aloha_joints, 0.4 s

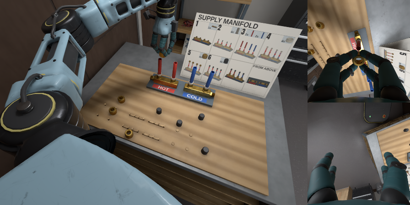R joints 150 54 -129 92 -58 102 120, 447 -320 360, 0 0 -100, 0 100 0, 112, tips 19 -66 131, 19 66 131, -19 66 131, -19 -66 131. L joints 88 62 -74 83 -93 104 25, 512 386 212, 0 0 -100, 100 8 0, 3, tips 19 10 130, 19 -10 131, -19 -10 130, -19 9 132. Torso joints 730. Base. Head 44 53. Camera 108 51 562, 43 42 -80, 69 -72 0
[1.538, 1.081, -1.290, 1.452, -1.614, 1.815, 0.444, 0.03, 0.019, 0.010, 0.130, 0.019, -0.010, 0.131, -0.019, -0.010, 0.130, -0.019, 0.009, 0.132, 2.612, 0.941, -2.251, 1.601, -1.017, 1.781, 2.087, 1.00, 0.019, -0.066, 0.131, 0.019, 0.066, 0.131, -0.019, 0.066, 0.131, -0.019, -0.066, 0.131, 0.730, 0.000, 0.000, 0.000, 0.763, 0.922]

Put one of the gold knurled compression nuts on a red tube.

[1.505, 1.109, -1.298, 1.447, -1.625, 1.776, 0.409, 0.00, 0.018, 0.004, 0.127, 0.019, 0.006, 0.124, -0.018, 0.003, 0.124, -0.019, -0.008, 0.124, 2.612, 0.941, -2.251, 1.601, -1.017, 1.781, 2.086, 1.00, 0.019, -0.066, 0.131, 0.019, 0.066, 0.131, -0.019, 0.066, 0.131, -0.019, -0.066, 0.131, 0.730, 0.000, 0.000, 0.000, 0.763, 0.922]
